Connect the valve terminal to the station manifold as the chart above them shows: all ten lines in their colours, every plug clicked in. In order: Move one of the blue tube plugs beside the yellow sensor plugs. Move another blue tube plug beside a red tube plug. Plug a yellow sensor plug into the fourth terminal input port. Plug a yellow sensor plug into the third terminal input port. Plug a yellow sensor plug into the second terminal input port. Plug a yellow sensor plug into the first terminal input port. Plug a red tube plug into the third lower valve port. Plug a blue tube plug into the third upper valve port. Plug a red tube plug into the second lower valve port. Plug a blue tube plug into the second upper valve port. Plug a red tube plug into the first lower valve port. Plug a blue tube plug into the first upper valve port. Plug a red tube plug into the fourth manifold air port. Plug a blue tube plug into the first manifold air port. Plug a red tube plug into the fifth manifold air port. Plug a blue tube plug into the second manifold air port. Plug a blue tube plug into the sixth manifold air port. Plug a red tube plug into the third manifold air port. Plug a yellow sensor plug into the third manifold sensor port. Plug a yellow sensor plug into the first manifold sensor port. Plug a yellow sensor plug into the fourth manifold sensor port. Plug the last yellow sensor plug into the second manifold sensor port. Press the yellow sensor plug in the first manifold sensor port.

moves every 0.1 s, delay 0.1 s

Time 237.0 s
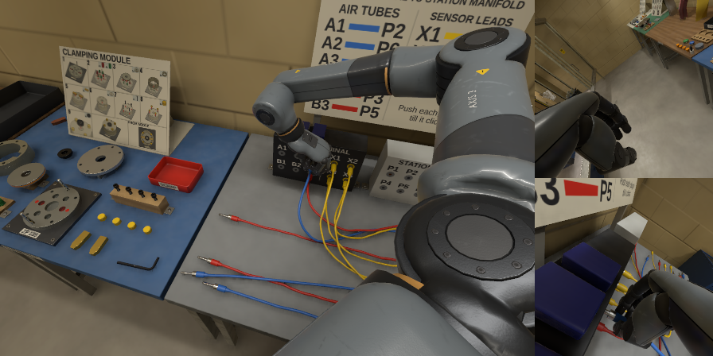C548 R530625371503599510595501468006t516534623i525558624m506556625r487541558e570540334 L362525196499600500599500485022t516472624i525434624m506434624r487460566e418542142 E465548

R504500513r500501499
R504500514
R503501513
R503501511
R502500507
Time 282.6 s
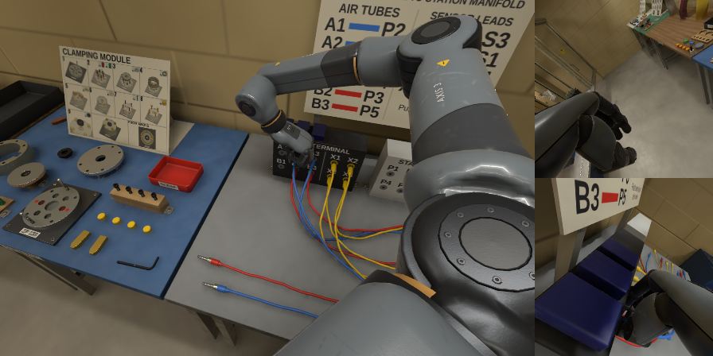C548 R520624377502599510595501468006t515534624i524558625m506557625r486542557e558539338 L362525196499600500599500485022t516472624i525434624m506434624r487460566e418542142 E465548

R499500497
R500500498
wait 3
Rt503516495i499492497m500495497r500500502
Rt502503498i500502499m500504499r500499505
Rt501494500i501507499m500509500r500500507
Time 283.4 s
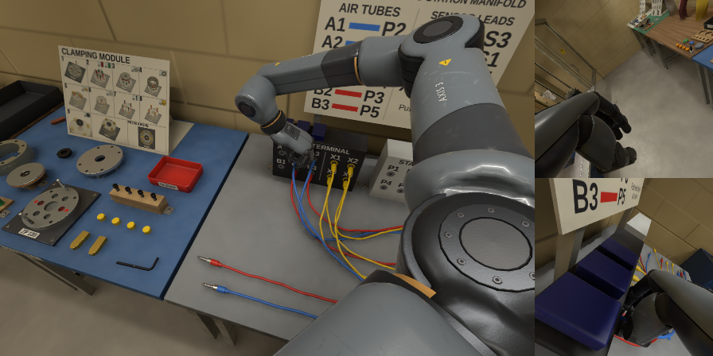C548 R519624377502599510595501468007t516534624i524558625m506557624r487542557e559538338 L362525196499600499599500485022t516472624i525434624m506434624r487460566e418542142 E465548

Rt501493499i501508499m500509500r500499505
R500500499t500493500i501507500m500507501r500499505
Rt500497500i500503500m500503500r500499504
Rr500499503
Ri500499500
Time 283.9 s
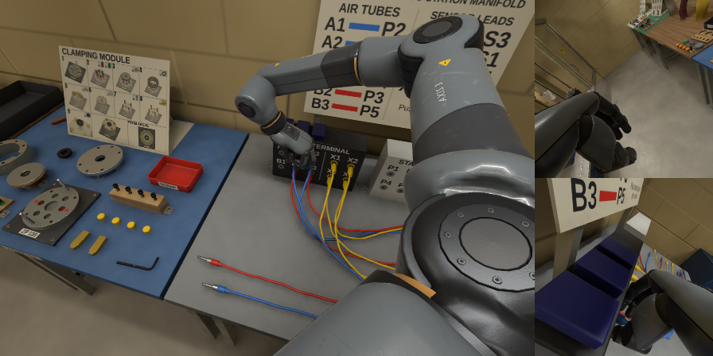C548 R519625377503599510595501468023t517527623i525567625m506567624r487541566e559538338 L362525196499600500599500485022t516472624i525434624m506434624r487460566e418542142 E465548

R500497499t500501500m500499500
R499494496
R497488491500499500500
R495484485500496500500
R491484478500492500500
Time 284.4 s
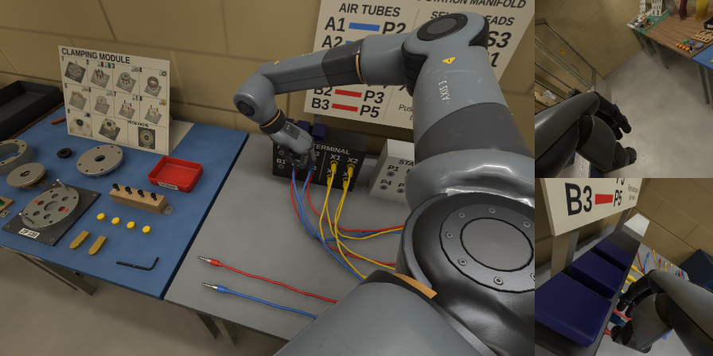C548 R518621374502599510595501469021t517528623i525566625m506566624r487540567e561536337 L362525196499600499599500485022t516472624i525434624m506434624r487460566e418542142 E465548

R487487473500488499500
R483491470499484499500
R479494469499482500500
R478497469499481500500
R478499469500481500500e488493502
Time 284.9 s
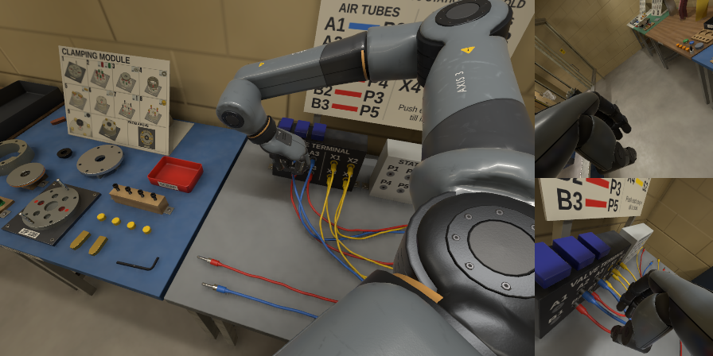C548 R510615359500599510600501496021t517528623i525566625m506566624r487540567e560533336 L362525196499600499599500485022t516472624i525434624m506434624r487460566e418542142 E465548

R477500470500481500500e485494503
R476501470499481500500
R476503470499481499500
R476504471500481499500
R475505472500481500500
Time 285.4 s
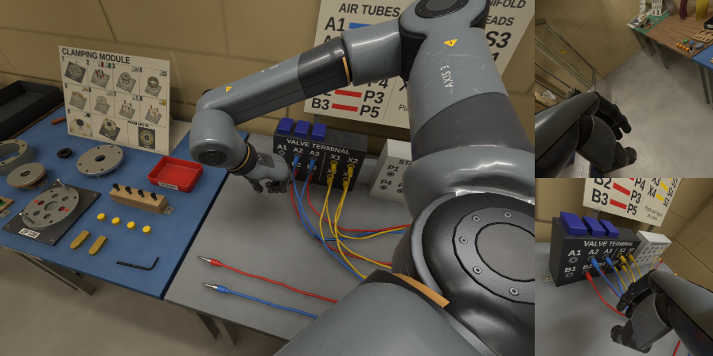C548 R497616342497600509595500532021t517528623i525566625m506566624r487540567e550532339 L362525196499600499599500485022t516472624i525434624m506434624r487460566e418542142 E465548

R475505472499482500500
R475507472499482500500
R476508472500481500500
R476510472500481500500
R476512473499481500500
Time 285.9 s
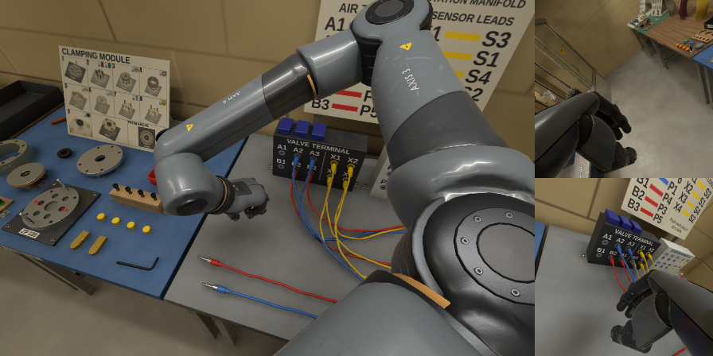C548 R484620327494600508578500562021t517528623i525566625m506566624r487540567e535534340 L362525196499600499599501485022t516472624i525434624m506434624r487460566e418542142 E465548

R477514474499481500500
R478516475500481500500
R479520477500481500500
R481524480500481500500
R485527484500482500500
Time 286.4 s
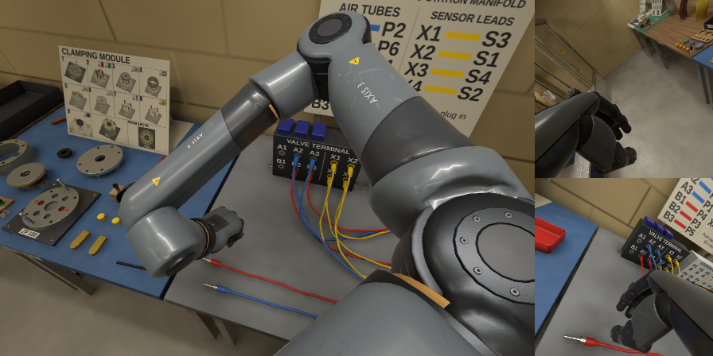C548 R472629314493600505551500586021t517528623i525566625m506566624r487540567e519540339 L362525196499600499599501485022t516472624i525434624m506434624r487460566e418542142 E465548

R489526489500484501500
R494521493499488501500
R497514497499492500500
R499507499500496500500
hold
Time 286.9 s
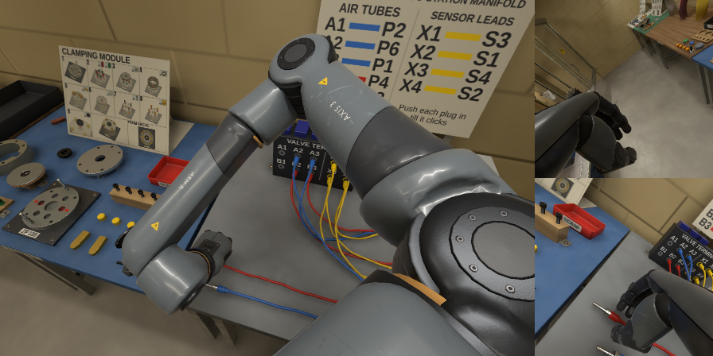C548 R468640310492600502530501595021t517528623i525566625m506566624r487540567e514545337 L362525196499600499599500485022t516472624i525434624m506434624r487460566e418542142 E465548

hold
hold
R500501503500501500500
R501503506500502500500
R501506510500504500500
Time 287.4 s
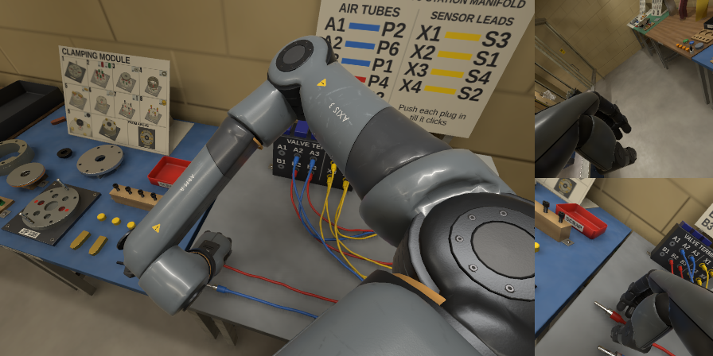C548 R468641311492600502531500595021t517528623i525566625m506566624r487540567e514545338 L362525196499600500599500485022t516472624i525434624m506434624r487460566e418542142 E465548

R501508512500505500500
R501509510
R501510506500502500500
R501511503
R501511501
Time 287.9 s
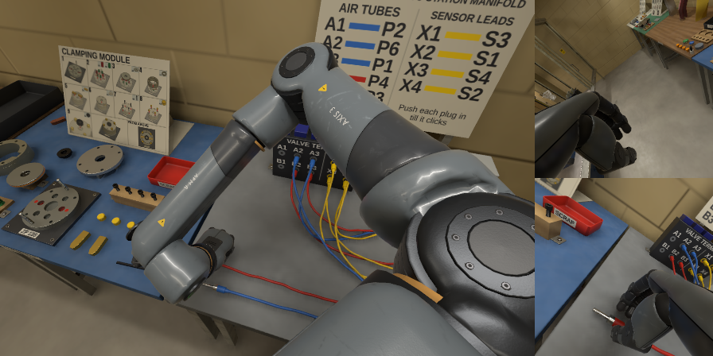C548 R468646315492600503537501593021t517528623i525566625m506566624r487540567e515548338 L362525196499600500599500485022t516472624i525434624m506434624r487460566e418542142 E465548

R500508500
R500505500
R500503500m500501501
R500503499
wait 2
R500504499t500504500i500495500m500497501
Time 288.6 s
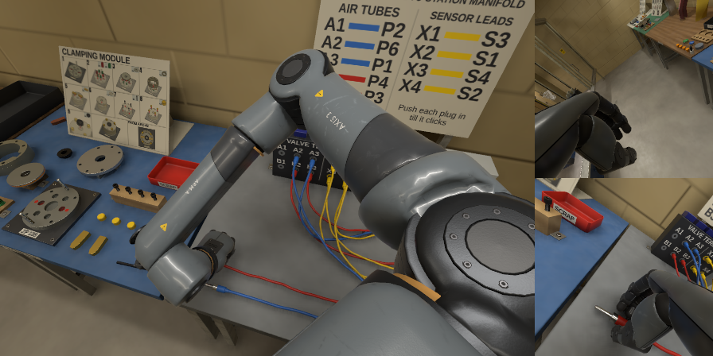C548 R468648315492600503537500593021t517528623i525566625m506565624r487540567e514549338 L362525196499600500599501485022t516472624i525434624m506434624r487460566e418542142 E465548

hold
R500505499i500495500m500496501
Rt500504500i500495500
R499505498t500504500i500495500m500496501
Rt500504500i500495500m500496501
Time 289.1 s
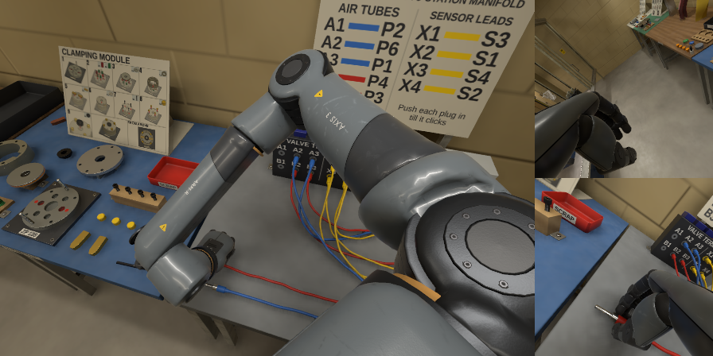C548 R468648315492600503537500593013t517531624i525560625m506563624r487540567e514549338 L362525196499600500599501485022t516472624i525434624m506434624r487460566e418542142 E465548

Rt500499500i500499500m500496501
Rt500499500m500496501
Rm500495500
Rm500498501
Rt501513496i499493497m500496498r500500499
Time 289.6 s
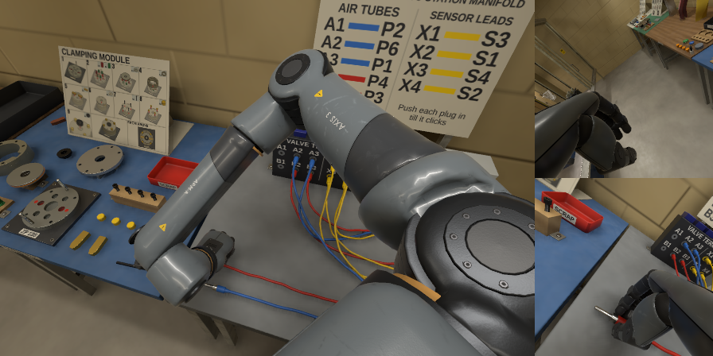C548 R468648315492600503537500593011t517531624i525559625m506559624r487540567e514549338 L362525196499600500599501485022t516472624i525434624m506434624r487460566e418542142 E465548

Rt503525491i499487495m500492496r500500497
Rt504533486i499483493m500487493
R500504499r500500497
R501500500t504530487m500487494r500500497
R501496500i499483493r500500497
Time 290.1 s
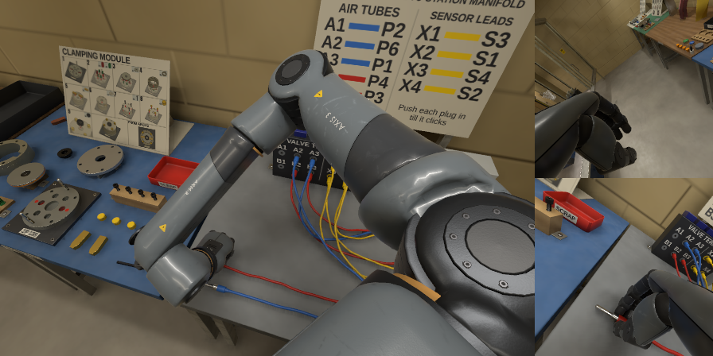C548 R468648315492600503537501593007t517534623i524557625m506558623r487540563e514549338 L362525196499600500599500485022t516472624i525434624m506434624r487460566e418542142 E465548

R500489500r500500497
R500483500
R500484500r500500497
R500488501
R500494501
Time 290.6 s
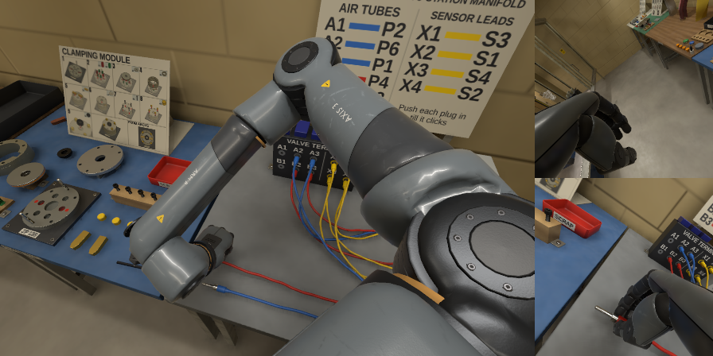C548 R468641315492600503537501593007t516534623i524557624m506558624r487540559e516545338 L362525196499600500599500485022t516472624i525434624m506434624r487460566e418542142 E465548

Rr500501499
hold
hold
R501496500500503500500r500501499
R502492502500506500500
R504487505500510500500
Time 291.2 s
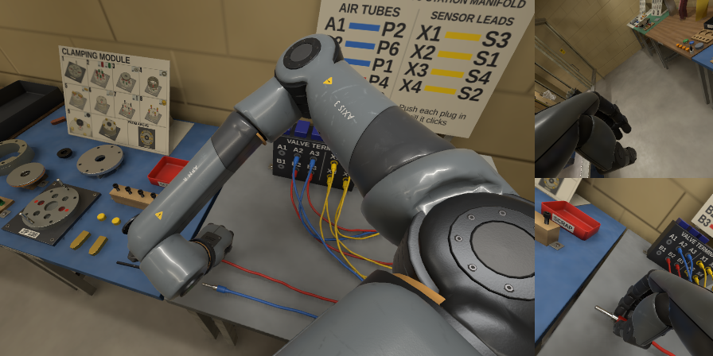C548 R468639315492600503539500592007t516534623i524557624m506558624r487542557e517544338 L362525196499600500599500485022t516472624i525434624m506434624r487460566e418542142 E465548

R507484508499514499500
R510484512499516499500
R513485515500517499500
R515487517500518499500
R515490518500518499500
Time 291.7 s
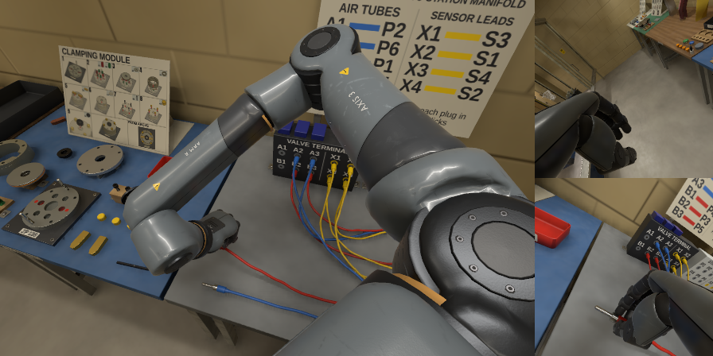C548 R473631321494600504563500578007t516534623i524557624m506558624r487542557e524541340 L362525196499600500599500485022t516472624i525434624m506434624r487460566e418542142 E465548

R516493519500518499500
R516495520500518499500
R517496520500518499500
R517498520501518498500
R517499520501518498500
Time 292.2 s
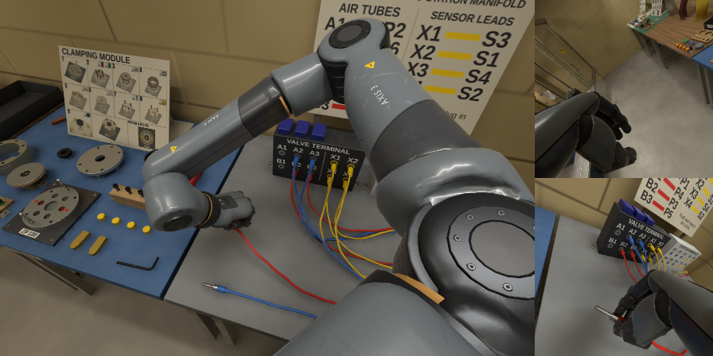C548 R482628331498600506585499552007t516534623i524557624m506558624r487542557e533540341 L362525196499600500599500485022t516472624i525434624m506434624r487460566e418542142 E465548

R517500521500518499500
R516501521500518499500
R516503521500518499500
R516504521500518499500
R516505521501518499500
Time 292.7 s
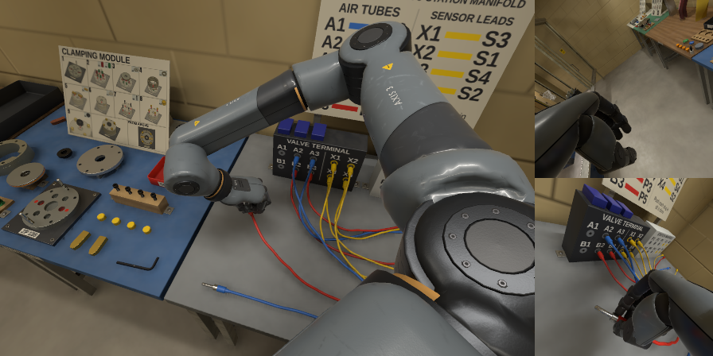C548 R491629342502600506598496521007t516534623i524557624m506559624r487542557e540542341 L362525196499600500599500485022t516472624i525434624m506434624r487460566e418542142 E465548

R515506520501517499500e507502500
R515508520500517499500
R514510520500518499500t506530487r500501500
R513511520501518499500
R512512518501517500500
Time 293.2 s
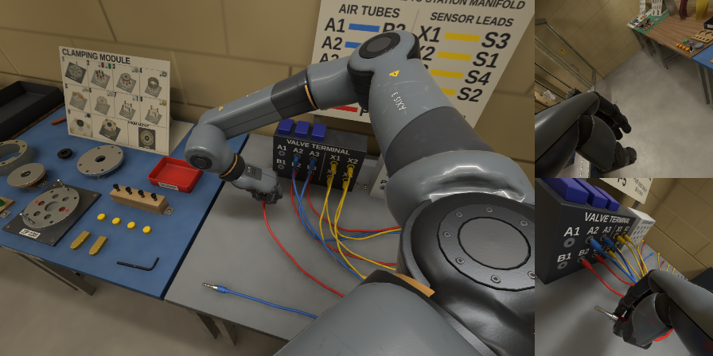C548 R499634353507600505599494488007t516534623i524557625m506559624r486542557e543546341 L362525196499600500599500485022t516472624i525434624m506434624r487460566e418542142 E465548

R510512516500515500500
R507510512500511499500
R504506507501507500500
R502503503501504500500
R501500501500501500500
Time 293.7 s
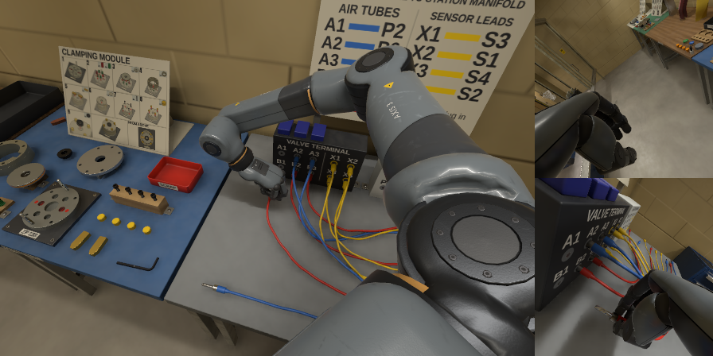C548 R503639360508600504594493466007t517534623i524557625m506558624r486543557e544550341 L362525196499600500599500485022t516472624i525434624m506434624r487460566e418542142 E465548

hold
hold
R501500504
R502499508501500500500
R503499514
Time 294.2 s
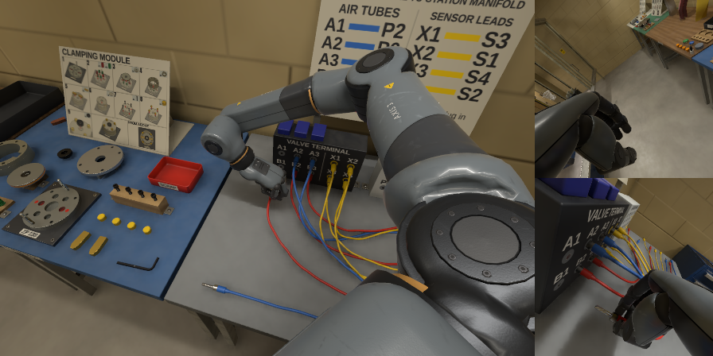C548 R503639361509600504594493466007t517534623i524557625m506558624r486543557e544549341 L362525196499600500599500485022t516472624i525434624m506434624r487460566e418542142 E465548

R505498519502499499500
R506498521502498499500
R506498521502499500500
R505499519502499500500
R504499515
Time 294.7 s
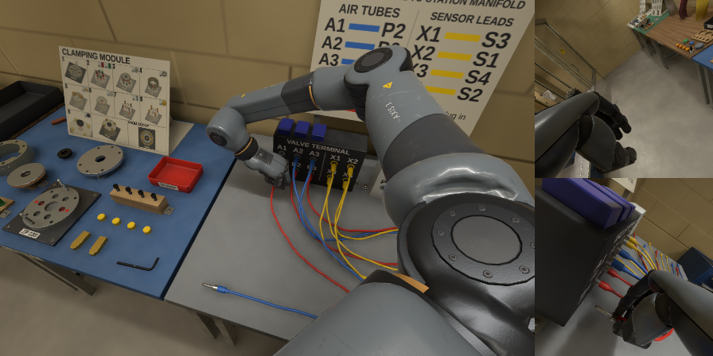C548 R506638371509599507594494468007t517534623i524557625m506558624r486543557e543549341 L362525196499600500599500485022t516472624i525434624m506434624r487460566e418542142 E465548

R503500510
R502500507
R501500504
R501500502
hold
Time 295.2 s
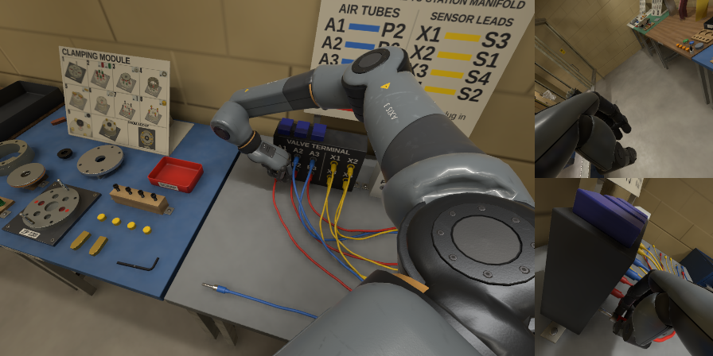C548 R507638376509599508595494468007t517534623i524557625m506558624r486543557e542550341 L362525196499600500599500485022t516472624i525434624m506434624r487460566e418542142 E465548

R500499501
Rt504531486i499482493m500486493
hold
hold
R501500503t504528488i499484493m500487494
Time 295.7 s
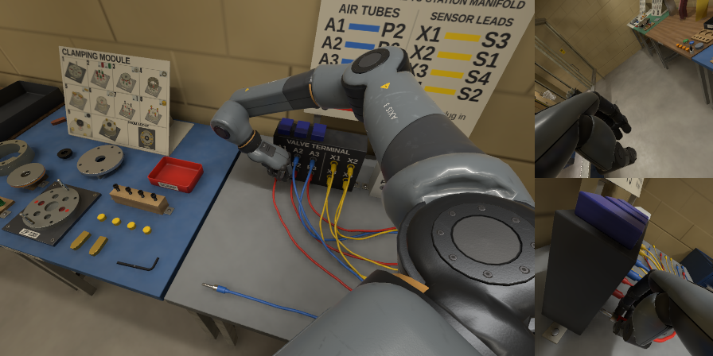C548 R507638376509599508595494468006t516535623i524557625m506558624r486543557e542550341 L362525196499600500599500485022t516472624i525434624m506434624r487460566e418542142 E465548

R502500506t502517494i499492496m500494497r500499503
Rt501501499i500503499m500503500r500499505
Rt501494501i501508500m500506501r500497508
R500502498t501493501i501508500m500506501r500498507
R499504494t500493500m500505500r500499505
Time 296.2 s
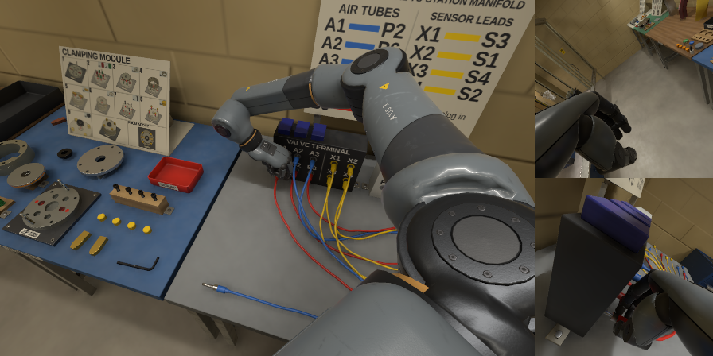C548 R507638377509599508595494468014t517532623i525562625m506563625r487540563e542550341 L362525196499600500599500485022t516472624i525434624m506434624r487460566e418542142 E465548

R499503494t500498500i500502500m500504500
hold
Ri500499500
hold
Rt500503500i500497500m500498500
Rt500505500i500495500m500495500
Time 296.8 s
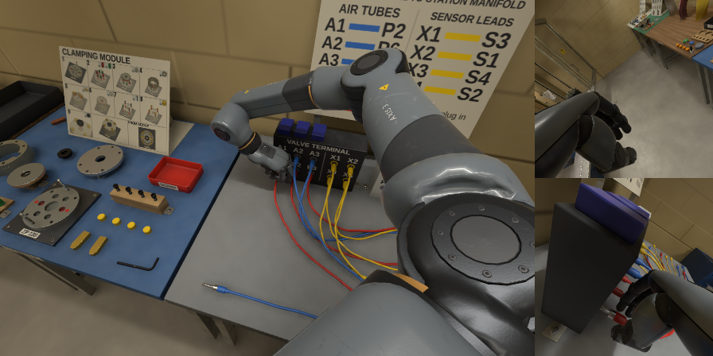C548 R507639376509599508595494468020t517529624i525565625m506567625r487540567e542550341 L362525196499600499599500485022t516472624i525434624m506434624r487460566e418542142 E465548

Rt500505500
Rt500505500i500495500m500495500
Rt500504500i500495500m500495500
Rt500499500i500499500m500495500
Rm500495500
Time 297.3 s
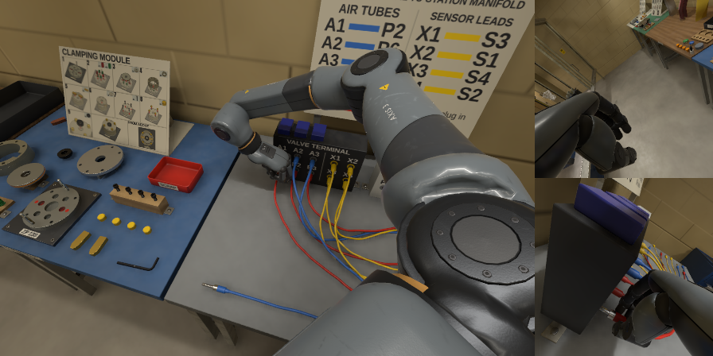C548 R507639376509599508595494468010t517533624i525560625m506559625r487540567e542550341 L362525196499600500599500485022t516472624i525434624m506434624r487460566e418542142 E465548

Rm500497500
Rt501511497i499494498m500497498r500500499
Rt502520494i499490497m500494496r500500497
hold
Rr500500497
